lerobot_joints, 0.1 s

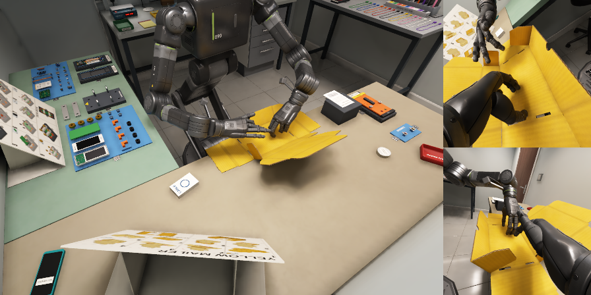R joints 15 29 -5 96 90 -76 -38, 425 -163 867, -11 57 -82, 58 71 41, 0, tips 55 104 74, 25 81 124, -4 128 123, -18 145 98, -40 123 85. L joints 48 18 -53 83 69 -72 -42, 466 -4 817, 1 1 -100, -6 100 1, 52, tips 15 -13 124, 23 -80 125, 6 -81 125, -10 -40 66, -22 -39 60. Torso joints 302. Base. Camera 948 -649 1524, -56 40 -73, 58 81 -1
{"right_j1.pos": 15.4, "right_j2.pos": 29.1, "right_j3.pos": -4.8, "right_j4.pos": 96.3, "right_j5.pos": 90.3, "right_j6.pos": -76.0, "right_j7.pos": -38.3, "right_grip.pos": 0, "right_thumb_x.pos": 55.1, "right_thumb_y.pos": 104.3, "right_thumb_z.pos": 74.1, "right_index_x.pos": 24.6, "right_index_y.pos": 80.9, "right_index_z.pos": 124.3, "right_middle_x.pos": -3.5, "right_middle_y.pos": 128.5, "right_middle_z.pos": 123.2, "right_ring_x.pos": -17.9, "right_ring_y.pos": 144.5, "right_ring_z.pos": 97.6, "right_little_x.pos": -40.0, "right_little_y.pos": 122.8, "right_little_z.pos": 84.9, "left_j1.pos": 48.1, "left_j2.pos": 17.8, "left_j3.pos": -52.6, "left_j4.pos": 82.6, "left_j5.pos": 69.1, "left_j6.pos": -72.1, "left_j7.pos": -41.7, "left_grip.pos": 54, "left_thumb_x.pos": 15.3, "left_thumb_y.pos": -13.3, "left_thumb_z.pos": 124.3, "left_index_x.pos": 22.9, "left_index_y.pos": -79.5, "left_index_z.pos": 124.6, "left_middle_x.pos": 6.3, "left_middle_y.pos": -81.1, "left_middle_z.pos": 124.7, "left_ring_x.pos": -10.2, "left_ring_y.pos": -40.1, "left_ring_z.pos": 65.8, "left_little_x.pos": -21.7, "left_little_y.pos": -38.8, "left_little_z.pos": 60.0, "t1.pos": 301.8, "forward.pos": 0.0, "left.pos": 0.0, "turn_left.pos": 0.0}

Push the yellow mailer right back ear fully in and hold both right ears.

{"right_j1.pos": 19.4, "right_j2.pos": 27.9, "right_j3.pos": -6.4, "right_j4.pos": 90.9, "right_j5.pos": 89.8, "right_j6.pos": -76.4, "right_j7.pos": -40.2, "right_grip.pos": 0, "right_thumb_x.pos": 55.2, "right_thumb_y.pos": 104.7, "right_thumb_z.pos": 74.3, "right_index_x.pos": 24.2, "right_index_y.pos": 81.6, "right_index_z.pos": 124.8, "right_middle_x.pos": -3.3, "right_middle_y.pos": 129.1, "right_middle_z.pos": 123.2, "right_ring_x.pos": -17.8, "right_ring_y.pos": 145.0, "right_ring_z.pos": 97.2, "right_little_x.pos": -39.8, "right_little_y.pos": 123.4, "right_little_z.pos": 84.9, "left_j1.pos": 47.5, "left_j2.pos": 17.6, "left_j3.pos": -53.2, "left_j4.pos": 81.2, "left_j5.pos": 68.8, "left_j6.pos": -71.8, "left_j7.pos": -42.5, "left_grip.pos": 56, "left_thumb_x.pos": 14.4, "left_thumb_y.pos": -14.3, "left_thumb_z.pos": 124.3, "left_index_x.pos": 23.1, "left_index_y.pos": -79.4, "left_index_z.pos": 125.2, "left_middle_x.pos": 6.5, "left_middle_y.pos": -86.7, "left_middle_z.pos": 127.3, "left_ring_x.pos": -10.3, "left_ring_y.pos": -40.2, "left_ring_z.pos": 65.8, "left_little_x.pos": -21.4, "left_little_y.pos": -38.8, "left_little_z.pos": 59.8, "t1.pos": 301.2, "forward.pos": -0.1, "left.pos": 0.0, "turn_left.pos": 0.0}
